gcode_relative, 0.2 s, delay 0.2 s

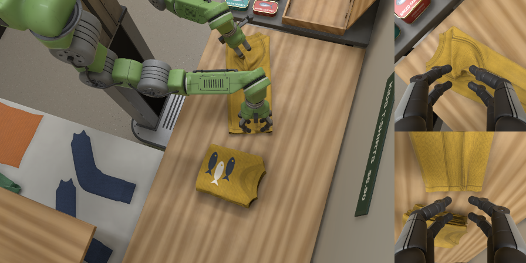R 541 -150 895, 6 -19 -98, 94 35 -1, 30, tips 19 -23 147, 18 23 147, -18 23 147, -18 -23 147. L 397 141 896, 19 21 -96, 72 -69 -1, 31, tips 18 24 147, 18 -24 147, -18 -24 147, -18 24 146. Base. Camera 657 -511 2052, -25 23 -94, 93 33 -17

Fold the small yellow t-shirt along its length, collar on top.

T1 G91 G1 X-7.8 Y-1.3 Z6.6 A2.5 B0.9 C6.9 S34.8
T1 M100 (thumb) 0.0 -1.4 0.0
T1 M100 (index) 0.0 1.3 0.0
T1 M100 (ring) 0.0 -1.2 0.0
T2 G91 G1 X5.7 Y-2.7 Z5.7 A-1.4 B1.5 C-4.1 S35.3
T2 M100 (thumb) 0.0 1.2 0.0
T2 M100 (index) 0.0 -1.2 0.1
T2 M100 (ring) 0.0 1.2 0.0
